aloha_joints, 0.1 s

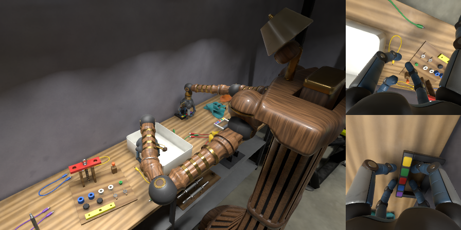R joints 25 67 -81 41 68 -78 51, 872 -299 17, 0 0 -100, 83 -56 0, 55, tips 0 -39 177, 36 4 177, 1 36 177, -37 -5 177. L joints 88 74 -94 125 74 -96 10, 492 458 198, 0 0 -100, -89 45 0, 162, tips 0 147 155, 20 0 178, 0 -34 132, -20 0 179. Torso joints 398. Base. Camera -285 1081 1170, 58 -61 -54, -70 -72 5
[1.544, 1.289, -1.635, 2.186, 1.300, -1.680, 0.171, 0.83, 0.000, 0.147, 0.155, 0.020, 0.000, 0.178, 0.000, -0.034, 0.132, -0.020, 0.000, 0.179, 0.432, 1.161, -1.412, 0.711, 1.181, -1.359, 0.887, 0.28, 0.000, -0.039, 0.177, 0.036, 0.004, 0.177, 0.001, 0.036, 0.177, -0.037, -0.005, 0.177, 0.398, 0.000, 0.000, 0.000]

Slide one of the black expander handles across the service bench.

[1.543, 1.289, -1.635, 2.185, 1.300, -1.681, 0.171, 0.83, 0.000, 0.148, 0.154, 0.020, 0.000, 0.179, 0.000, -0.034, 0.132, -0.020, 0.000, 0.179, 0.431, 1.160, -1.412, 0.708, 1.181, -1.358, 0.887, 0.31, 0.000, -0.041, 0.178, 0.040, 0.000, 0.179, 0.001, 0.039, 0.178, -0.040, 0.000, 0.179, 0.398, 0.000, 0.000, 0.000]
